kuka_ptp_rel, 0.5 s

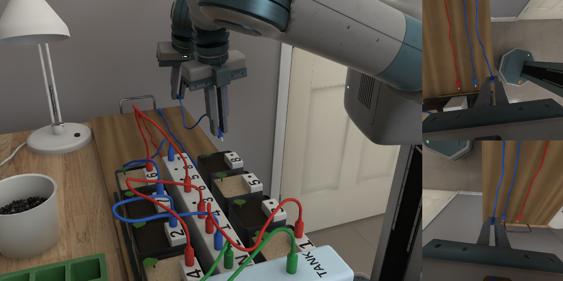R joints 108 33 -106 117 -91 98 -22, 560 -218 105, 15 -37 -92, 97 25 6, 12. L joints 116 25 -108 121 -67 68 20, 456 43 120, -8 -10 -99, -92 -37 11, 12. Torso joints 693. Base. Camera 499 879 520, -3 -89 -46, -100 3 -1

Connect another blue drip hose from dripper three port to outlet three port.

R: PTP_REL {A1 3.00, A2 -4.08, A3 9.31, A4 -3.25, A5 9.20, A6 -5.67, A7 11.03}
R: GRIP(0.0)
L: PTP_REL {A1 -0.55, A2 17.23, A3 6.28, A4 4.39, A5 7.28, A6 -3.80, A7 -7.32}
L: GRIP(0.0)
